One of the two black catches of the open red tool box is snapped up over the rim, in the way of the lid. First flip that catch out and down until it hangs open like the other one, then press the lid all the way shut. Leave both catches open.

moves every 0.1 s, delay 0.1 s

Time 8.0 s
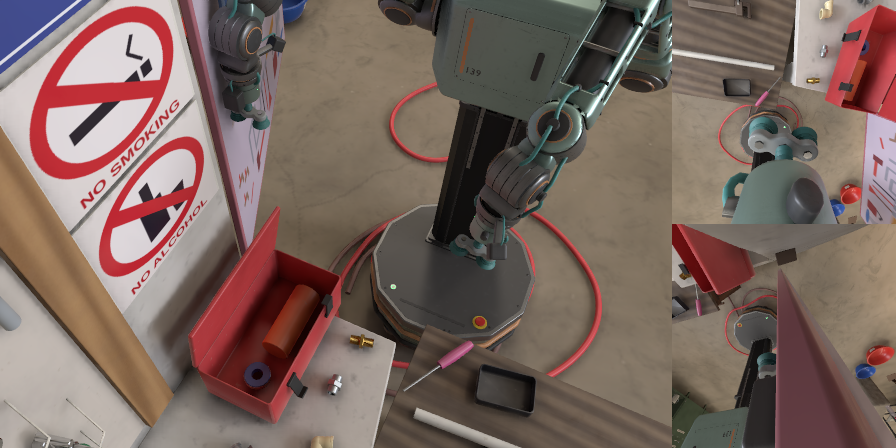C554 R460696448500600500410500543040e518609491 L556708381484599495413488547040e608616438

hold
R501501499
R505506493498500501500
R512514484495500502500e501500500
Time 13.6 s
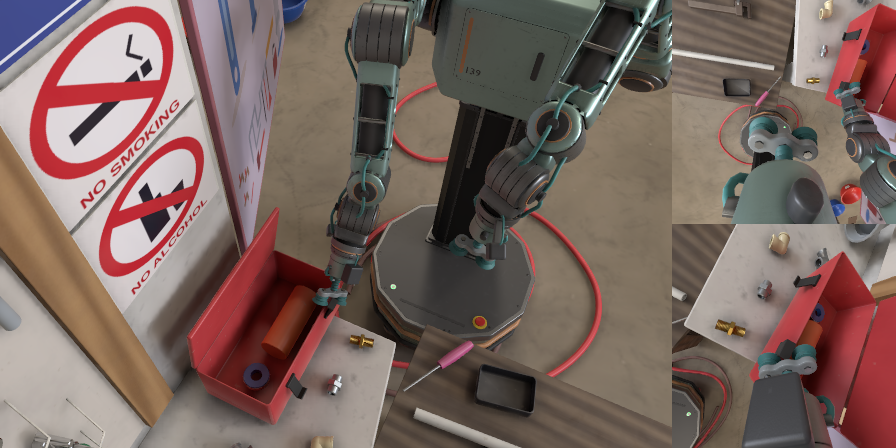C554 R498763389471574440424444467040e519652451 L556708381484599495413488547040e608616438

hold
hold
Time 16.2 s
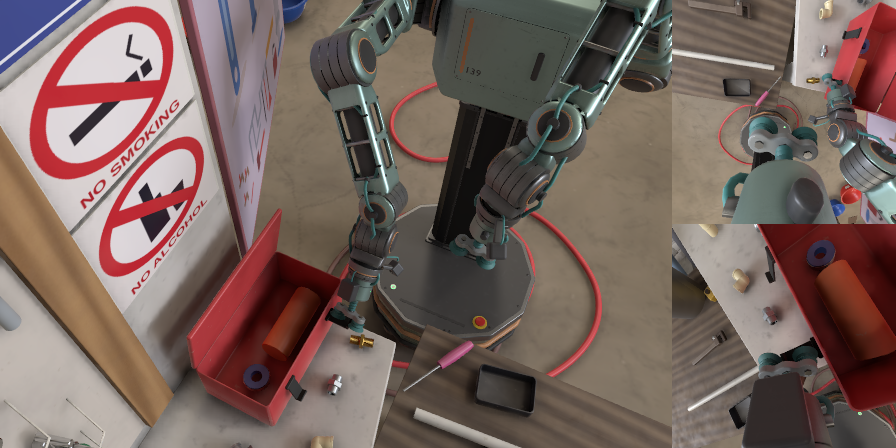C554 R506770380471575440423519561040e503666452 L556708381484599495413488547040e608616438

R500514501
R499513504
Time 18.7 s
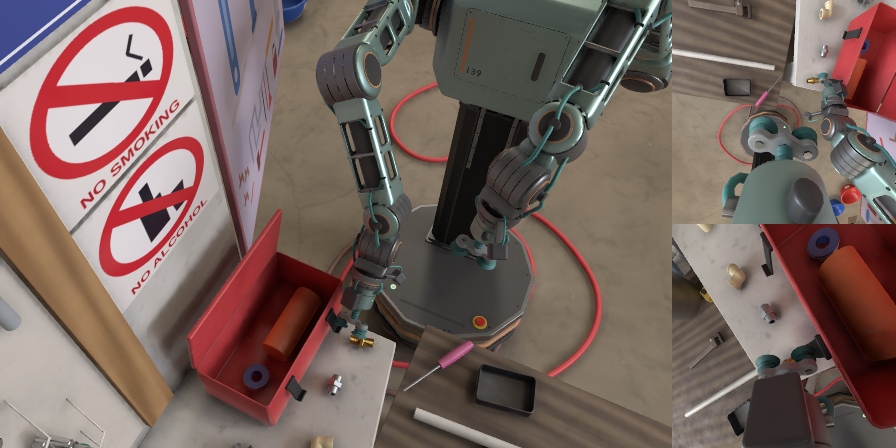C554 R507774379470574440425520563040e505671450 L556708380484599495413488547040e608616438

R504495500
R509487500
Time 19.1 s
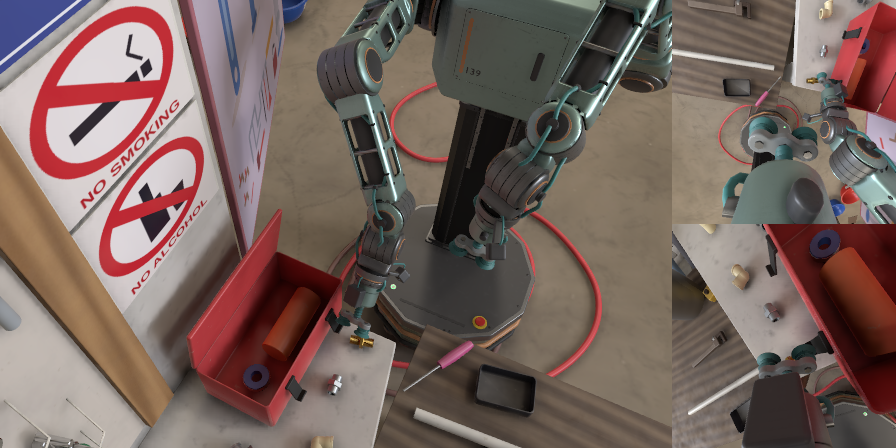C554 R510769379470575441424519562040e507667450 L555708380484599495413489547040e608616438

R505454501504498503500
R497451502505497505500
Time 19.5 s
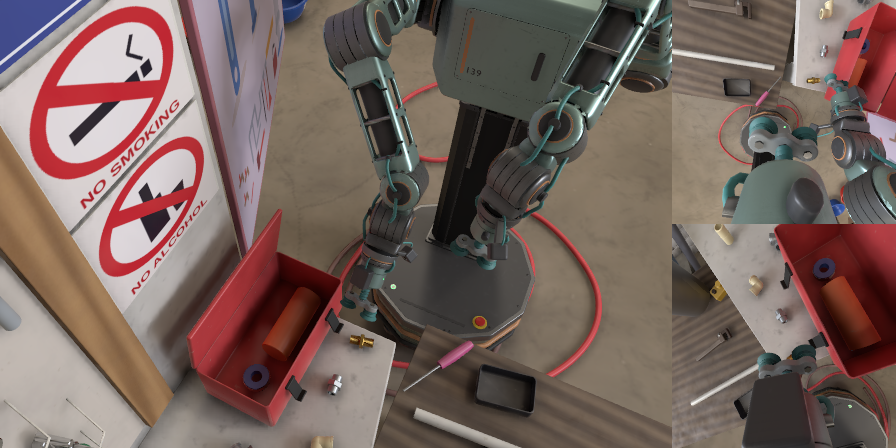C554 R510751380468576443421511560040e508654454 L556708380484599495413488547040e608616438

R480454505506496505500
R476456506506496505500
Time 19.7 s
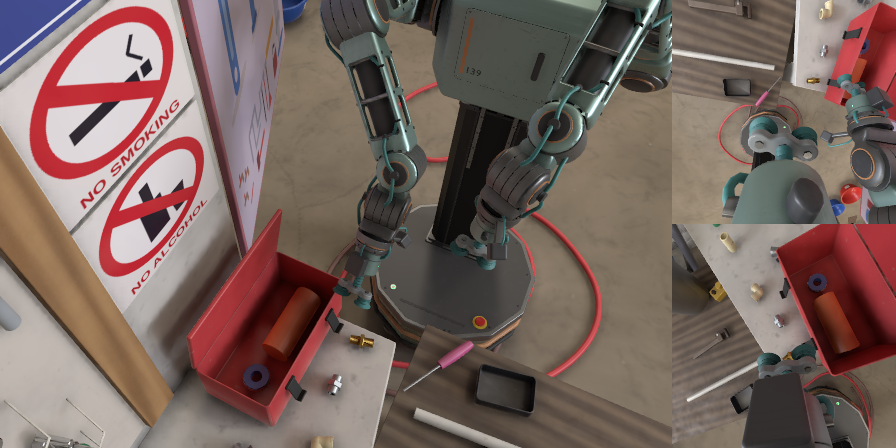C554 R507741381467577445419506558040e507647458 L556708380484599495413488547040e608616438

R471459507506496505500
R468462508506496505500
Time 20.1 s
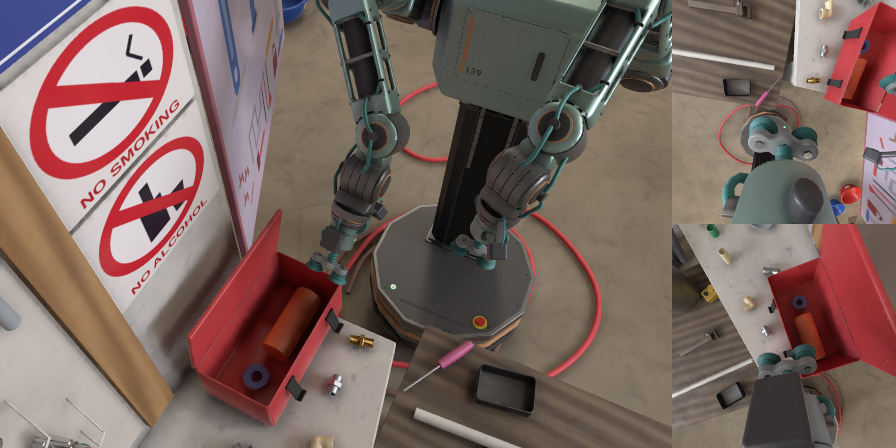C554 R494724384464579450415495553040e504635467 L556708380484599495413488547040e608616438

R457476512506495504500
R455482512505496504500
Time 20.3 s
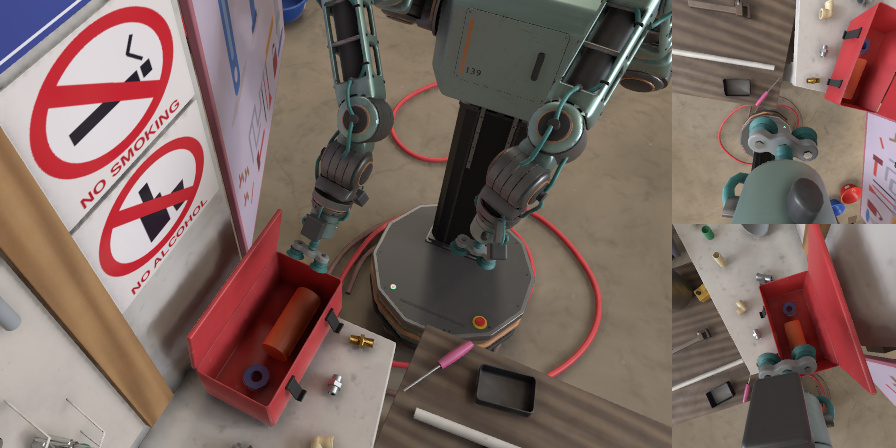C554 R485718386464580452414490549040e501631471 L556708380484599495413488547040e608616438

R456491512504497504500
R459498512504497503500
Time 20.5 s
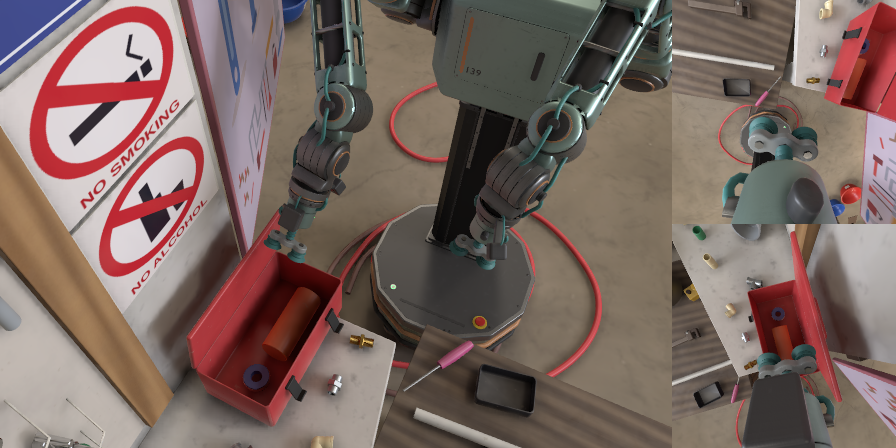C554 R476715389462580454413486547040e498629475 L556708381484599495413488547040e608616438

R468502509
R480504506
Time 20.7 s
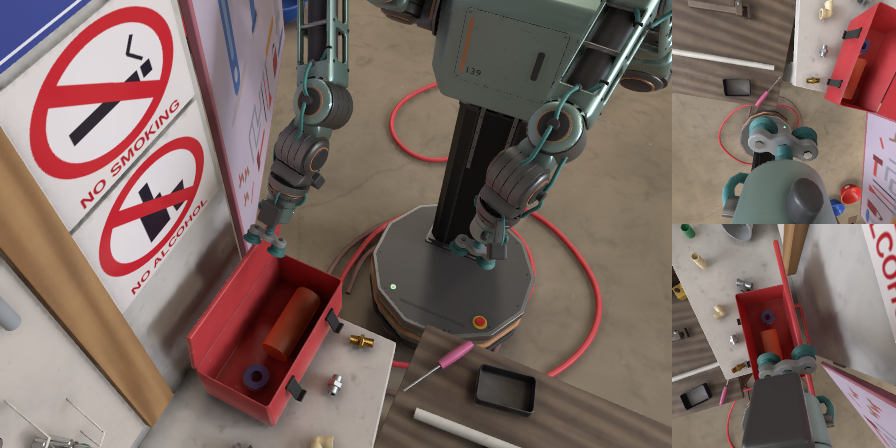C554 R467715391462581455412483544040e495629478 L556708381484599495413488547040e608616438

R491504503
R498501501
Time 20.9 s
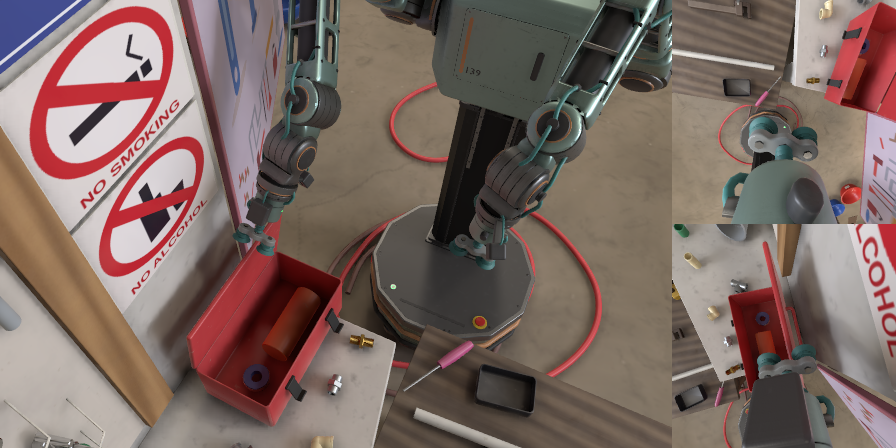C554 R464716392462581455412483544040e492630479 L555708381484599495413488547040e608616438

hold
hold
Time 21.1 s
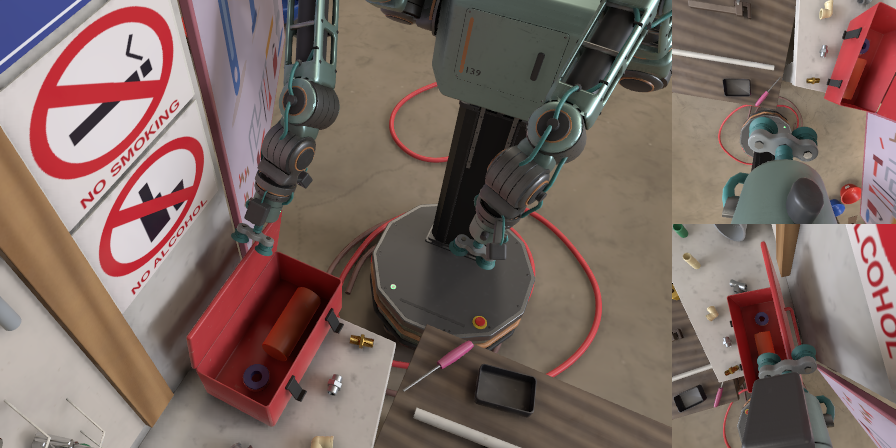C554 R464716392462581455412483544040e492630479 L556708380484599495413488547040e608616438

R498506500
R496512500500500501500
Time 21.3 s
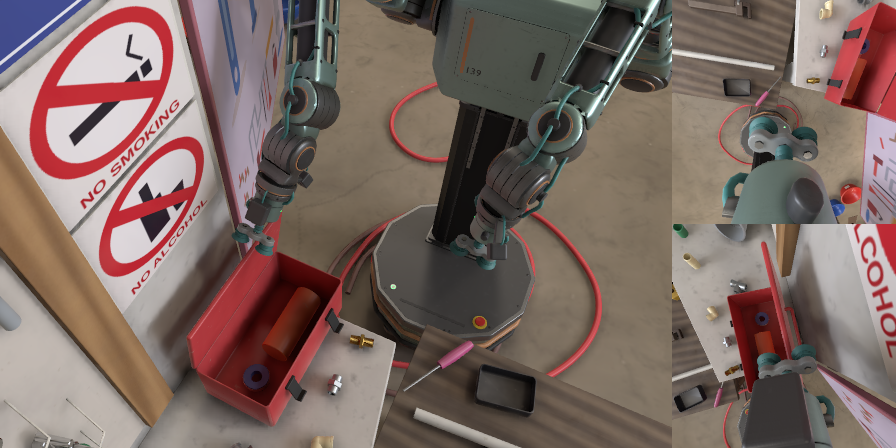C554 R464716392462581455412483544040e492630479 L556708380484599495413488547040e608616438

R497516499
R501517497501500502500e499511491
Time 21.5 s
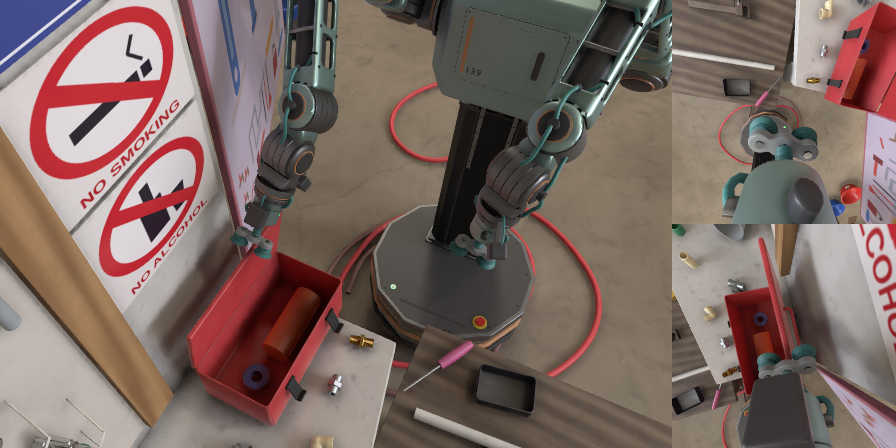C554 R463719392461581455412482544040e491631478 L556708381484599495413488547040e608616438

R510515494503500505500
R519514490504500509500
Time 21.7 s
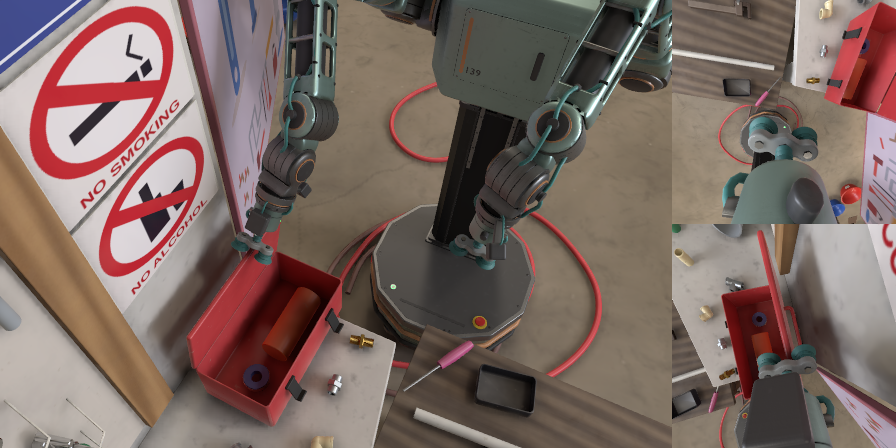C554 R463723391460580456413480544040e491634476 L556708381484599495413489547040e608616438

R528516485506500512500
R534520483508500515500
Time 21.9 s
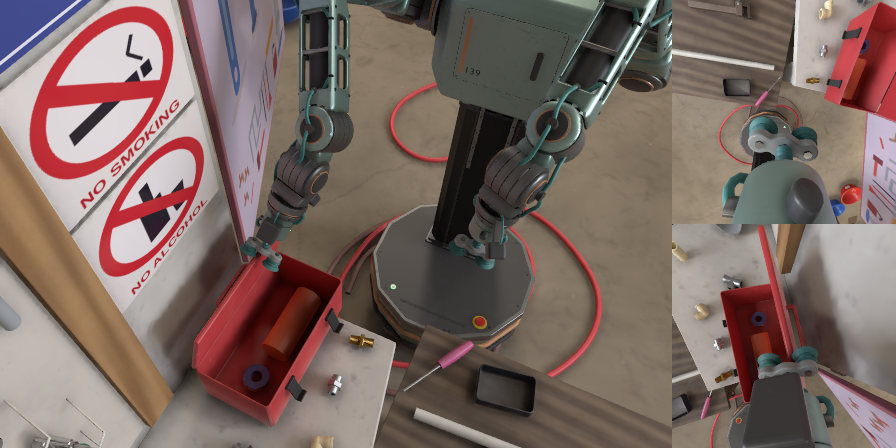C554 R468726389454579459414473543040e496635471 L555708381484599495413489547040e608616438

R534525482509501516500
R531530483508501517500
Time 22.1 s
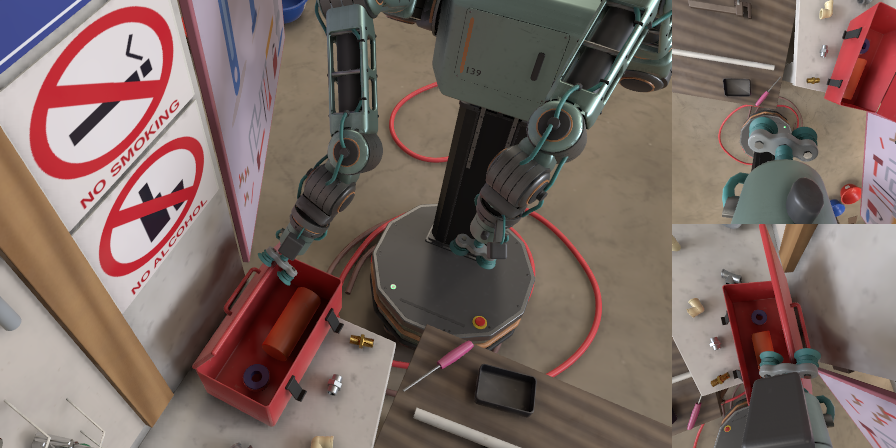C554 R477732384443574465419457541040e511642459 L556708381484599495413488547040e608616438

R527535486508500517500
R523538488508500517500e540553471
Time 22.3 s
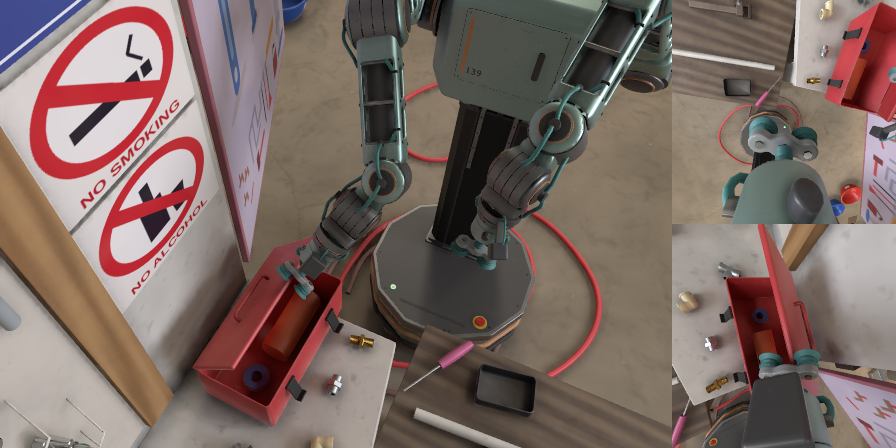C554 R482737382436570468424448539040e516646455 L556708380484599495413488547040e608616438

R517538491508500515500e527559476
R511536494507500514500
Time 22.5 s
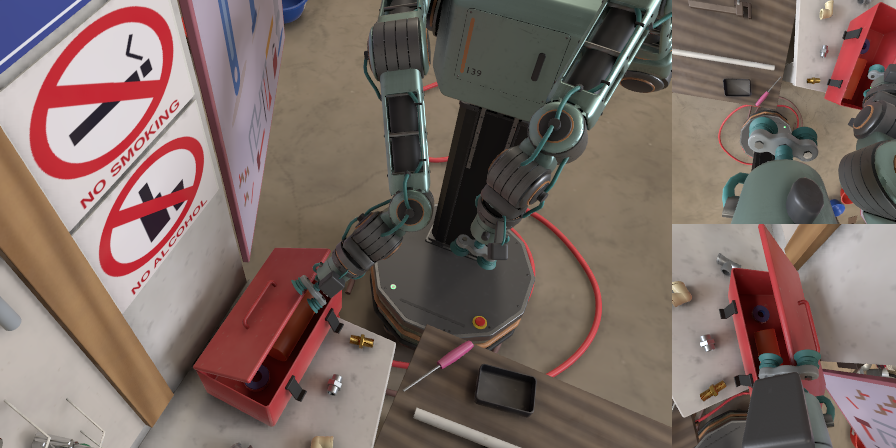C554 R487745379429564472430438535040e525657448 L556708380484599495413488547040e608616438

R506531497506500512500
R504526498504500509500e515544493
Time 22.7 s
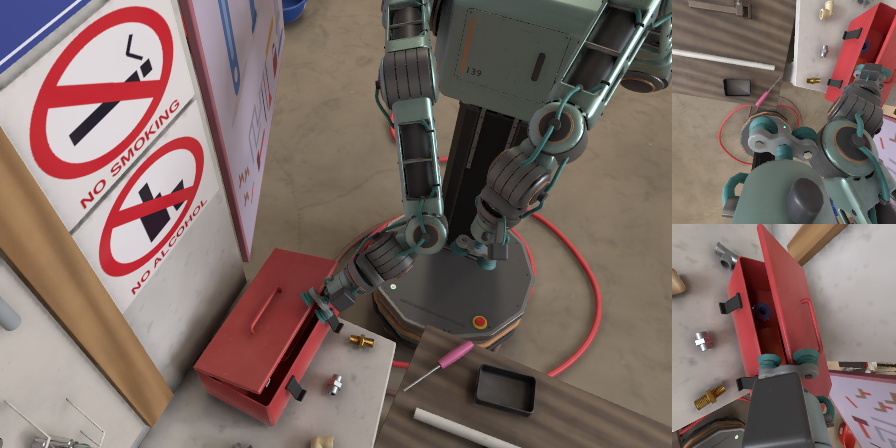C554 R489752378423558475437429532040e530669444 L556708380484599495413488547040e608616438

R502519499502500506500e507532497
R502514500501500504500e504522499
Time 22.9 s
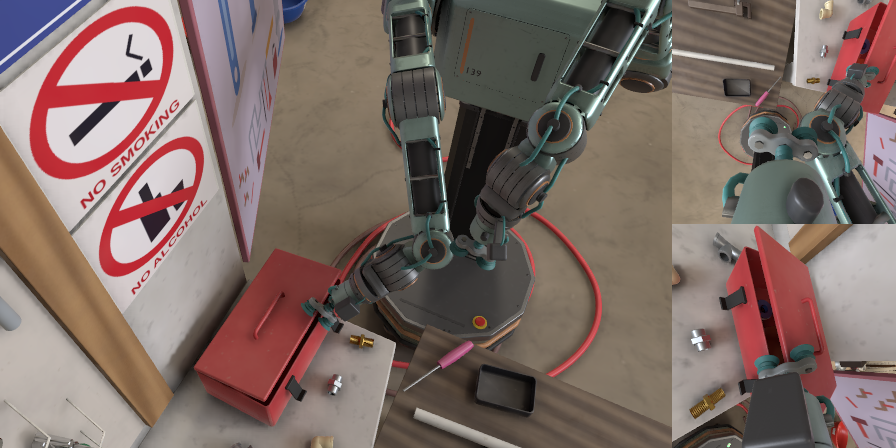C554 R490758377419554477441425530040e535681443 L556708380484599495413488547040e608616438

R501509500e501514499
R500506500
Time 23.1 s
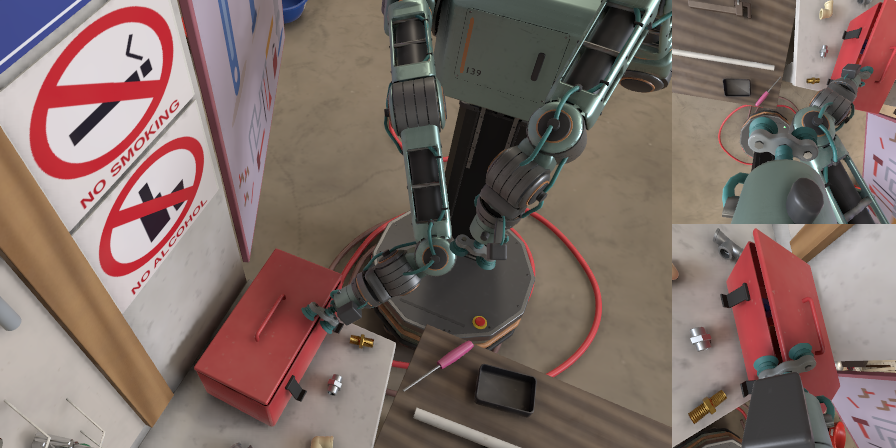C554 R491760377418553477442424529040e535685443 L556708380484599495413488547040e608616438

R499503500
R500504500
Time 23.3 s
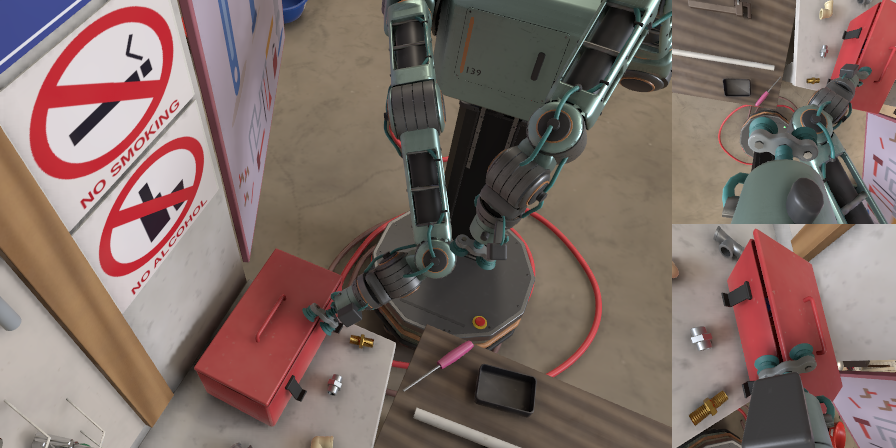C554 R491761377418553477443424529040e535685443 L556708380484599495413488547040e608616438

R500503500
R500502501
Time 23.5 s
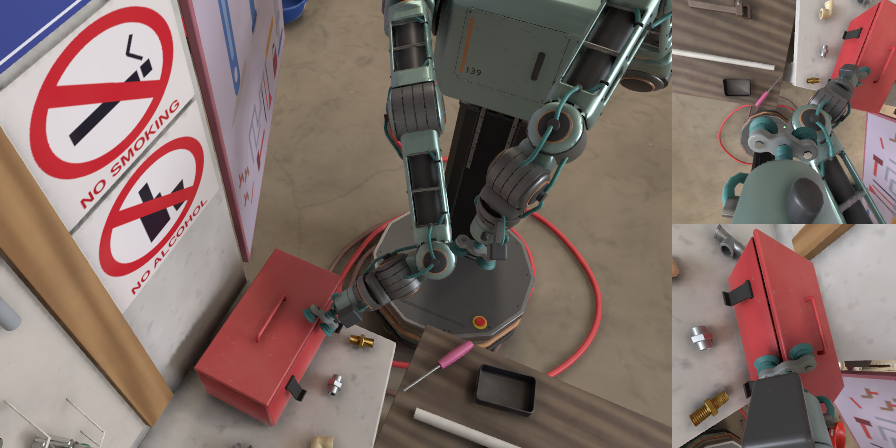C554 R491762377418553477443424529040e535686443 L556708380484599495413488547040e608616438

R499502501
R499503501
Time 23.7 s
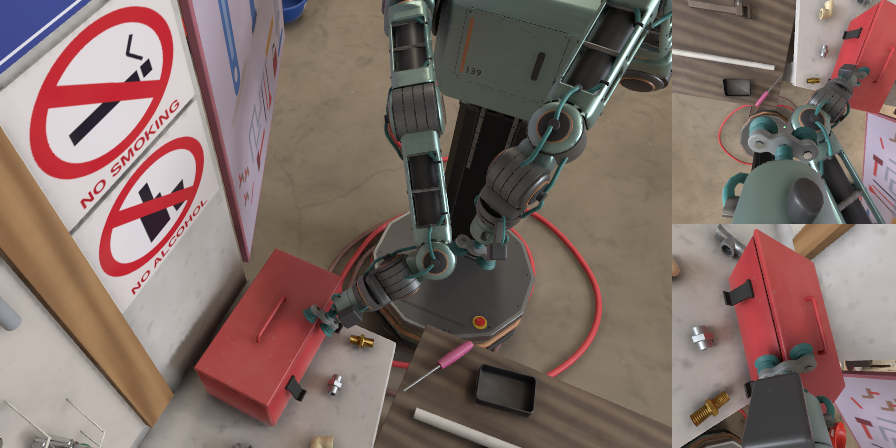C554 R491762377418553477443424529040e535687443 L556708380484599495413488547040e608616438

R500503500
R500504500
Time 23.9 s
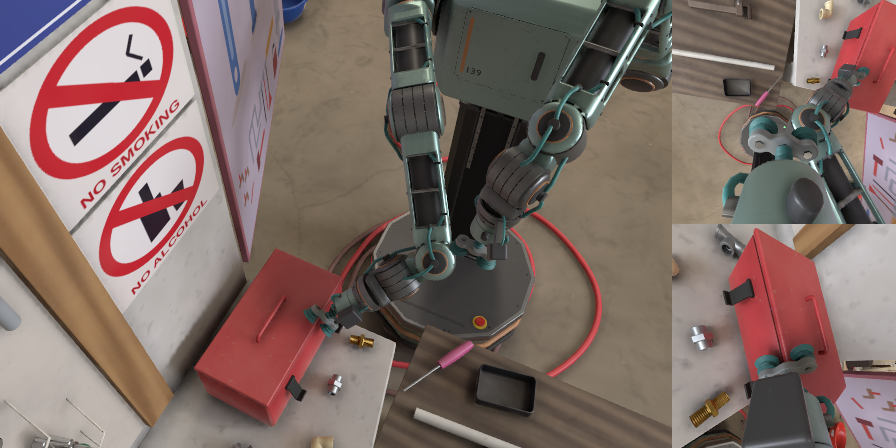C554 R491762377418553477443424529040e535687443 L556708380484599495413488547040e608616438

R499504500
R499505500
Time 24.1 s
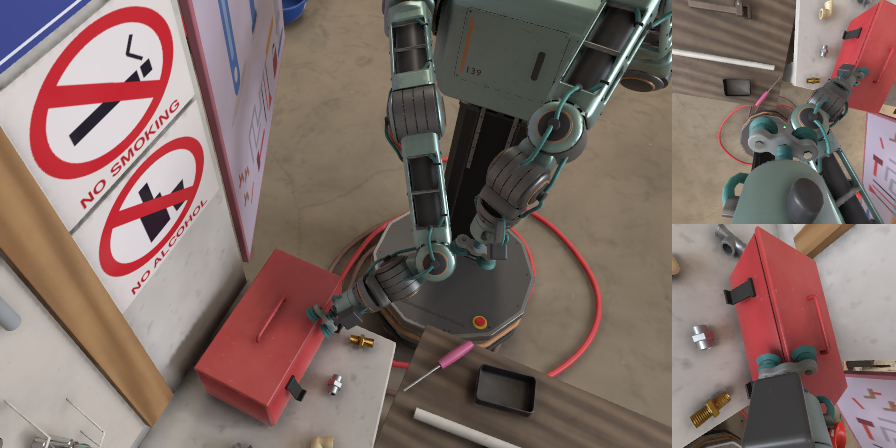C554 R491763377418553477443424529040e536688443 L556708380484599495413488547040e608616438

R498507500
R498508499
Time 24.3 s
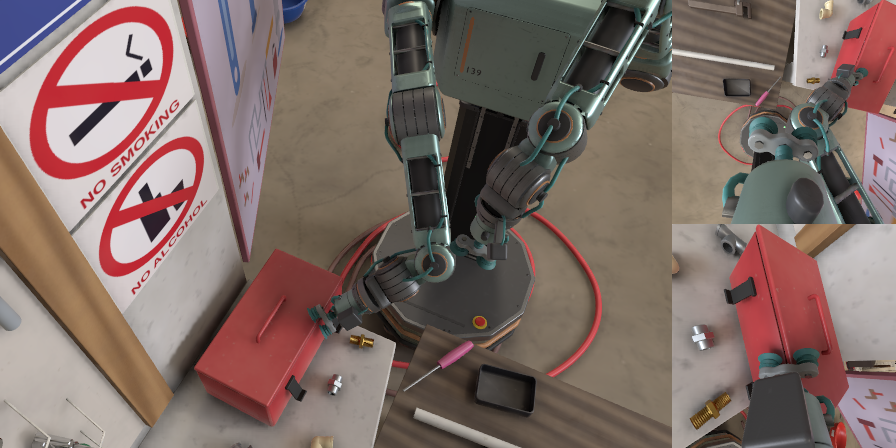C554 R491764377418553477443424529040e536689443 L556708380484599495413488547040e608616438

hold
R500505500
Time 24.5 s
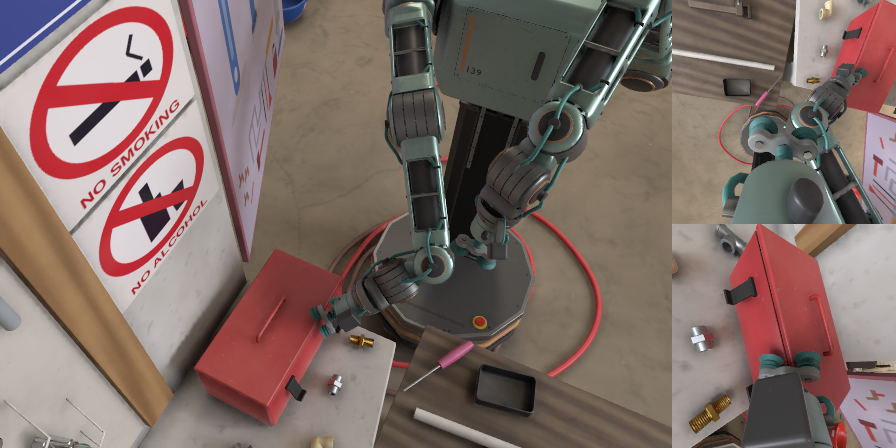C554 R490765377418552477443423530040e536690443 L556708381484599495413488547040e608616438

hold
hold
Re494505500
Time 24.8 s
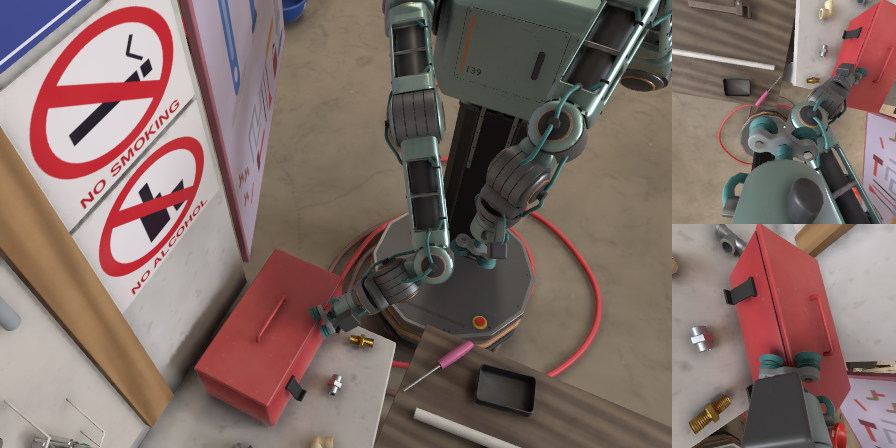C554 R490765377418552477443423530040e536691443 L556708381484599495413488547040e608616438

R501505500
Re490508501
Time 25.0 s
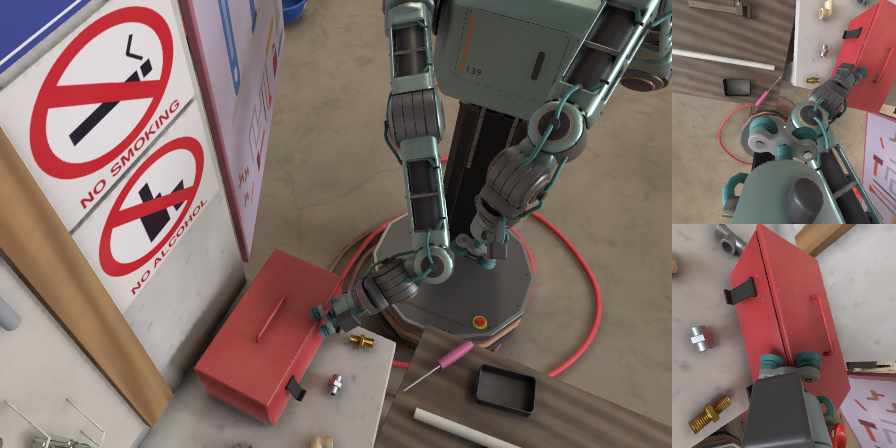C554 R490765377418552477443423529040e535691443 L556708381484599495413488547040e608616438

R500506500e488510501
R501503501500500498500e487502501
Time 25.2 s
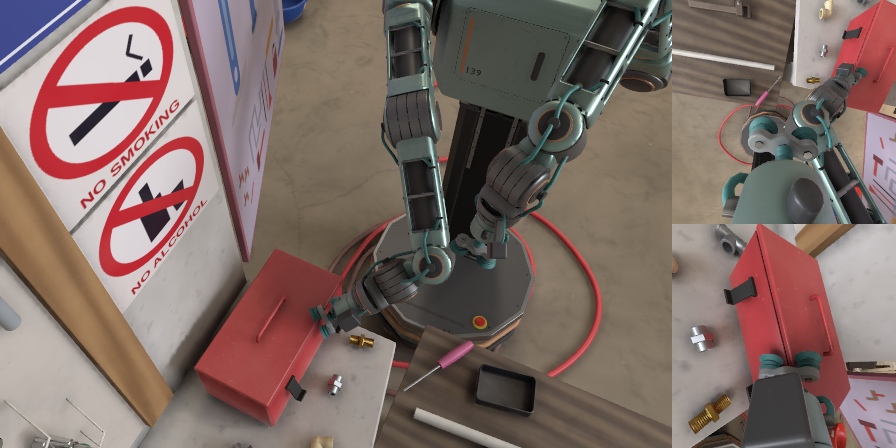C554 R490765377418552477443423529040e533692443 L556708381484599495413488547040e608616438

R504495502498500495500e486484500
R508483503496500491500e479465501 Le499500499
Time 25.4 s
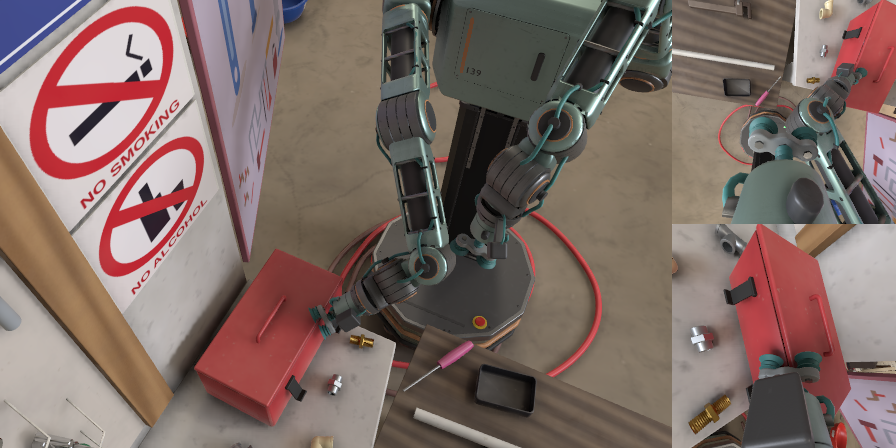C554 R490764377418553477442424529040e530693443 L556708381484599495413488547040e608617438

R511469506493501487500
R513459510491501484500
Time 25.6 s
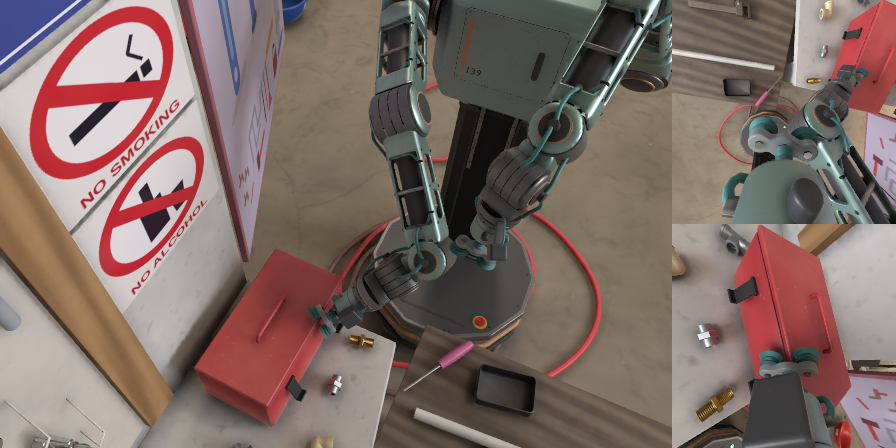C554 R492760377423559475436430532040e523680444 L556708380484599496413488547040e608616438

R513456514491500482500e463436518
R512456516491500482500
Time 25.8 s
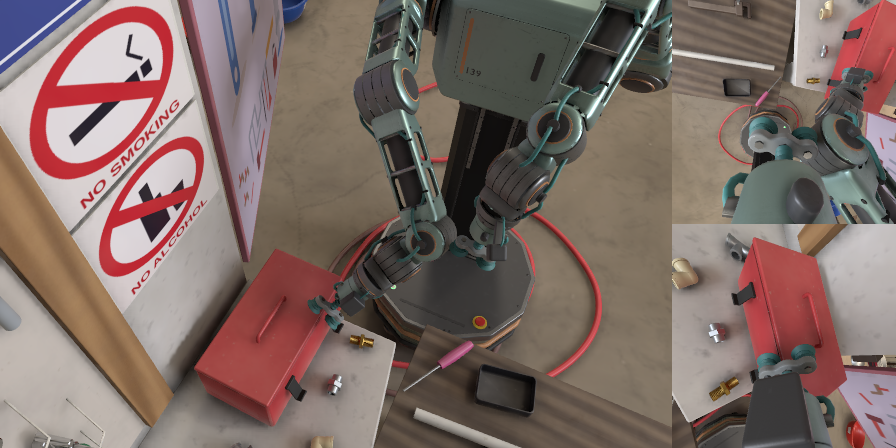C554 R495754379428564472431437536040e519674445 L556708380484599495413488547040e608616438

R511457517491500482500
R510462516492500483500
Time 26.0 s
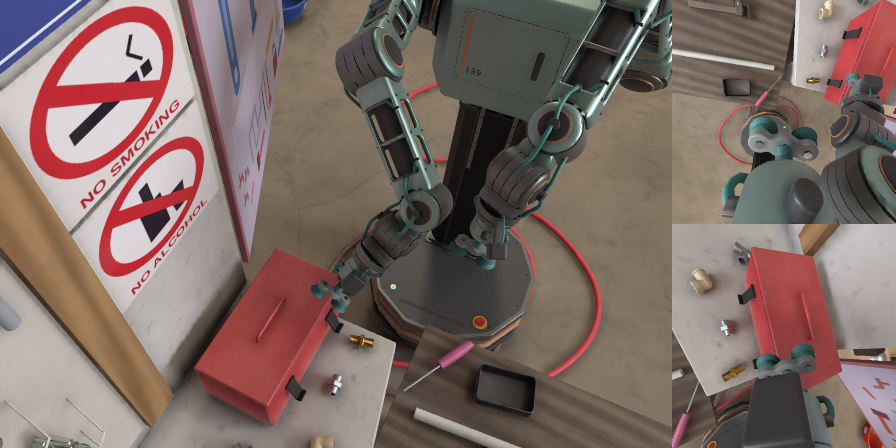C554 R497744383437570468423449539040e512661450 L556708381484599495413488547040e608616438

R507470514494500487500
R505480510496500491500
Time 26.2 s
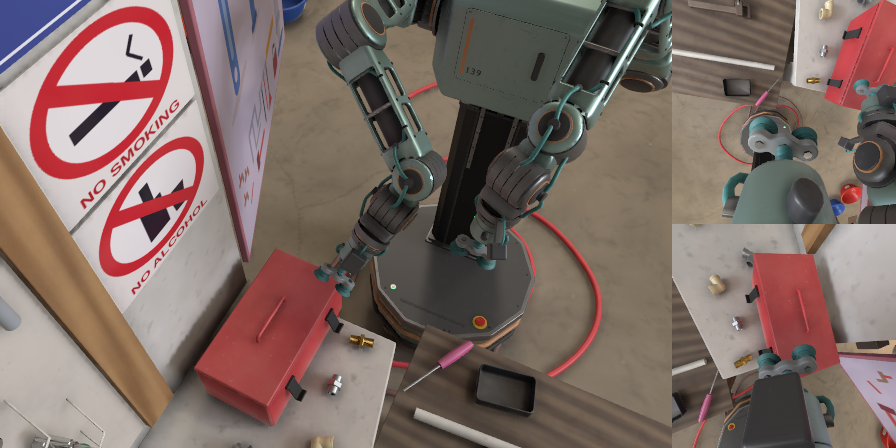C554 R499736386446575463418461542040e504652456 L556708380484599495413488547040e608616438

hold
R501497500
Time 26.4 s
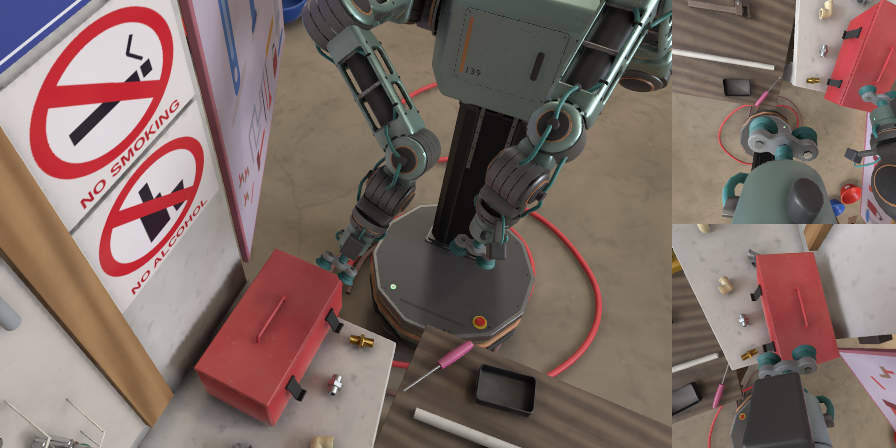C554 R500732388451577460415468543040e500648460 L556708381484599495413488547040e608616438

hold
hold
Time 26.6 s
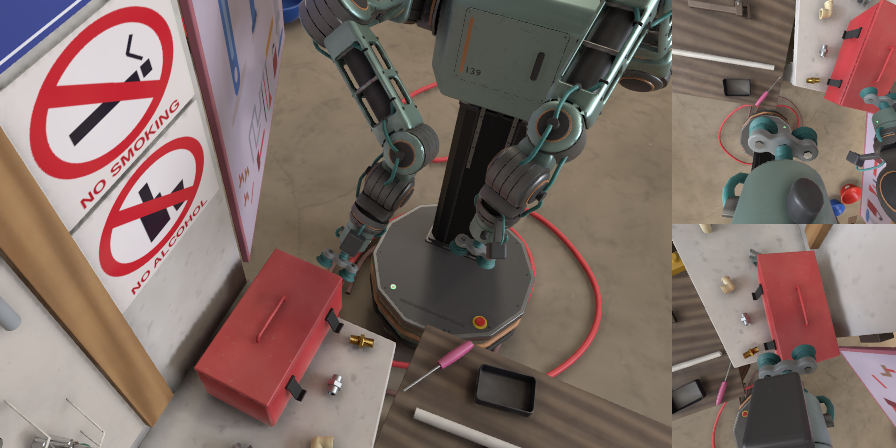C554 R500731389452578460415469543040e499647461 L556708381484599495413488547040e608616438

R500500501
hold
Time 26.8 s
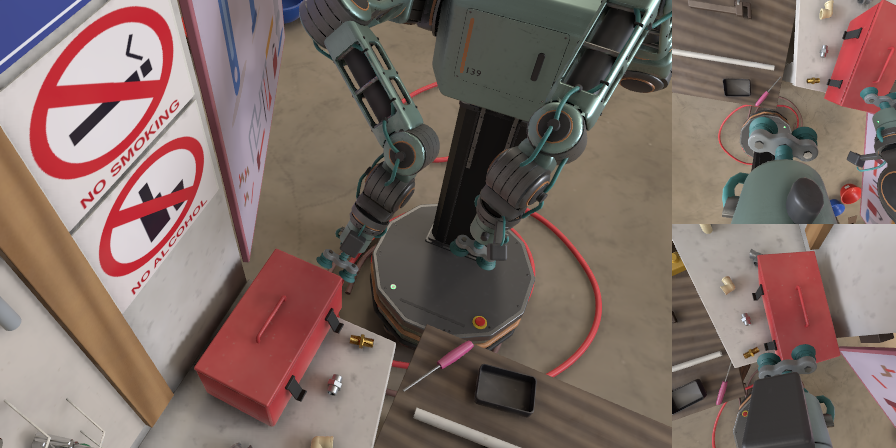C554 R500731388452578460415469543040e499647461 L556708380484599495413488547040e608616438

hold
hold
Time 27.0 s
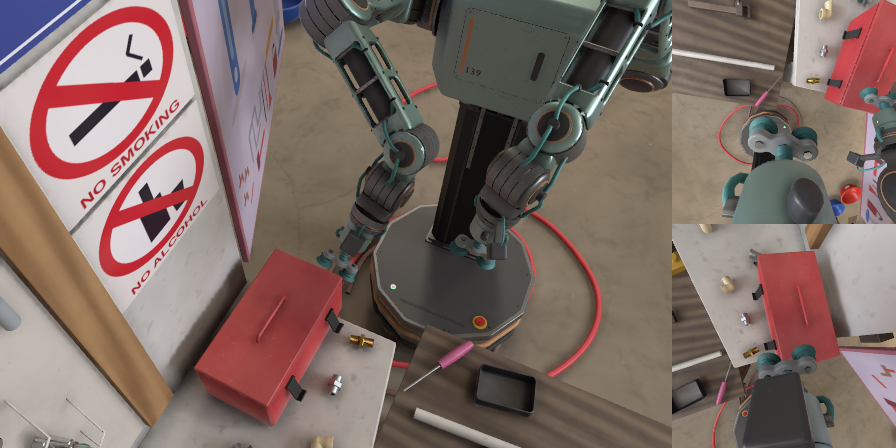C554 R500731389452578460415469543040e499647461 L556708381484599495413488547040e608616438

hold
hold
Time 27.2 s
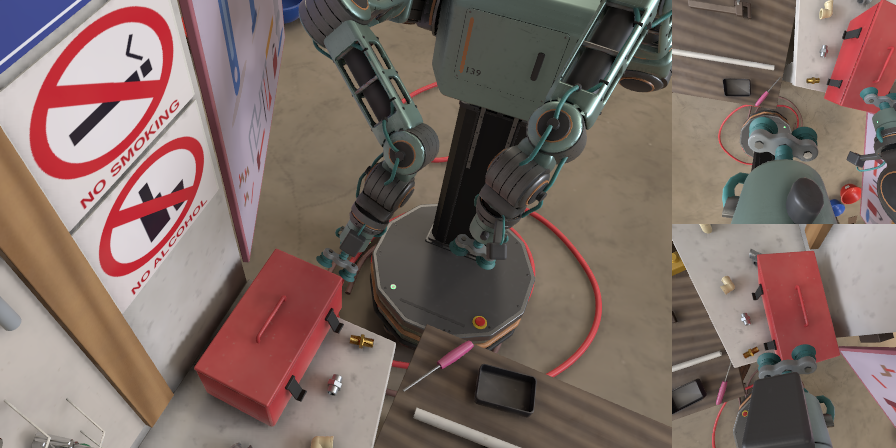C554 R500731389452578460415469543040e499647461 L556708380484599495413488547040e608616438

hold
hold
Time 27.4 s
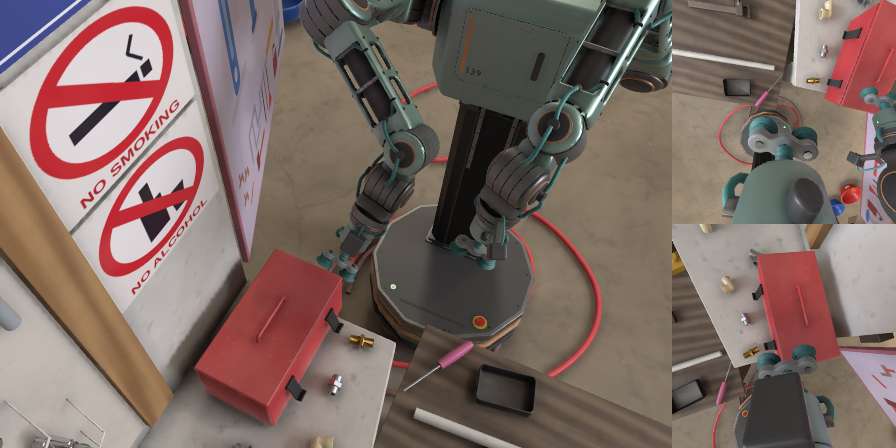C554 R500731389452578460415469543040e499647461 L556708380484599495413488547040e608616438

hold
hold
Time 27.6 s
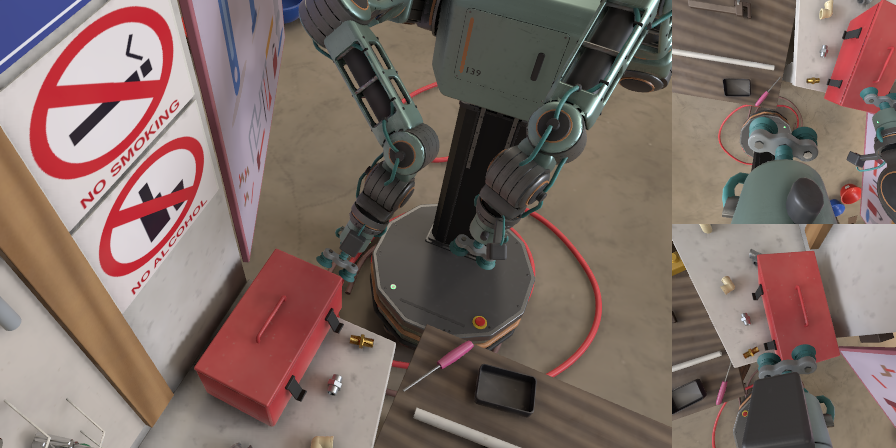C554 R500731389452578460415469543040e499647461 L556708381484599495413488547040e608616438

hold
hold
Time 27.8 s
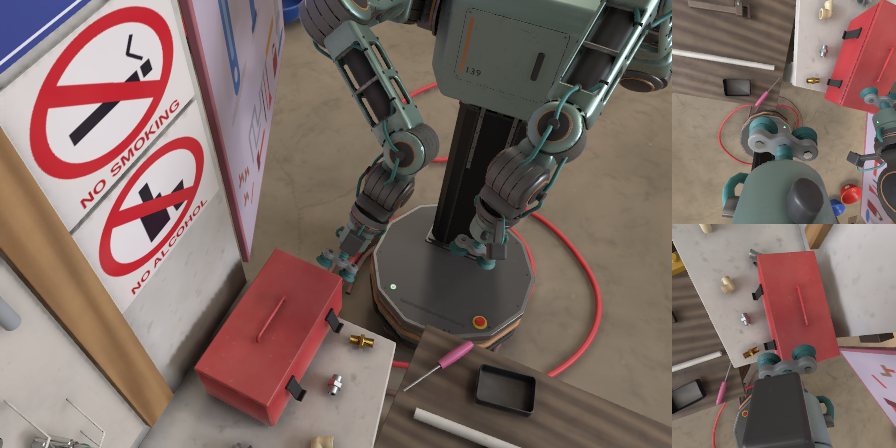C554 R500731389452578460415469543040e499647461 L556708381484599495413488547040e608616438

done
